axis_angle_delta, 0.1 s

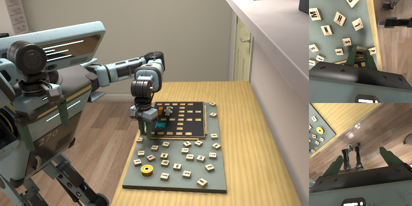R 367 -227 1136, 0 0 -100, 0 -100 0, 110. L 387 211 879, 0 -2 -100, -99 17 -1, 26. Base. Camera 929 -628 1505, -45 78 -44, 88 47 -7

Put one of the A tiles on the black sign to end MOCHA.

right position: 0.0 0.0 0.0
left position: -1.2 5.1 -0.1; rotation: 0.02 0.02 1.00 17.8; gripper: 0.0
base: 0.0 0.0 0.0
